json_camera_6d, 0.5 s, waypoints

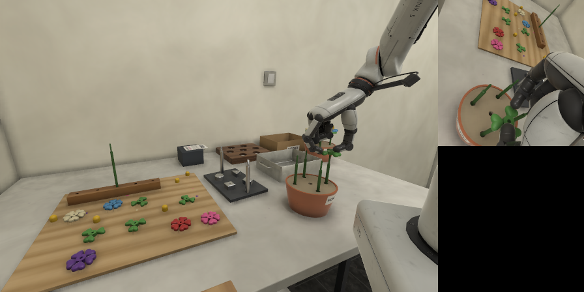R 321 23 599, 2 96 27, -100 1 3, 15, tips 25 41 154, 24 91 157, 9 64 89, -14 61 79, -31 60 72. Base. Camera 365, -1 -96 -27
{"arm": {"position": [0.321, 0.023, 0.599], "rotation": [-0.027, 0.269, -0.963, -0.999, 0.012, 0.031], "gripper": 0.015, "thumb": [0.025, 0.041, 0.154], "index": [0.024, 0.091, 0.157], "middle": [0.009, 0.064, 0.089], "ring": [-0.014, 0.061, 0.079], "little": [-0.031, 0.060, 0.072]}, "base": [0.000, 0.000, 0.000]}

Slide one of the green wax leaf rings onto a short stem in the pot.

{"arm": {"position": [0.321, 0.029, 0.600], "rotation": [-0.027, 0.271, -0.962, -0.999, 0.012, 0.032], "gripper": 0.000, "thumb": [0.025, 0.045, 0.153], "index": [0.025, 0.084, 0.154], "middle": [0.009, 0.064, 0.089], "ring": [-0.014, 0.061, 0.079], "little": [-0.031, 0.060, 0.073]}, "base": [0.000, 0.000, 0.000]}
